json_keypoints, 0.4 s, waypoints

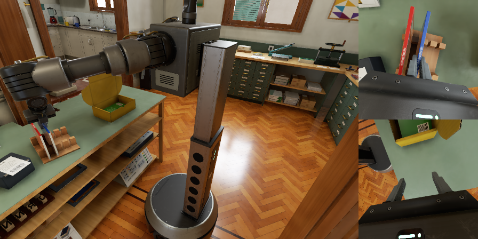R 584 -259 1003, 0 23 -97, 100 1 0, 70. L 582 467 939, 41 -10 -91, -24 -97 0, 8. Base. Camera -362 818 1479, 40 -76 -52, -87 -49 5
{"right": {"points": [584.4, -285.9, 1119.4, 539.5, -259.3, 1002.5, 629.0, -258.0, 1002.7]}, "left": {"points": [532.3, 479.1, 1047.7, 578.3, 454.0, 938.8, 584.9, 481.0, 938.9]}, "base": [0.0, 0.0, 0.000]}

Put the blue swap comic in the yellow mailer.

{"right": {"points": [584.5, -285.7, 1119.4, 539.5, -259.1, 1002.5, 629.0, -257.7, 1002.6]}, "left": {"points": [532.5, 478.5, 1059.0, 579.4, 457.2, 950.2, 584.2, 476.6, 950.3]}}
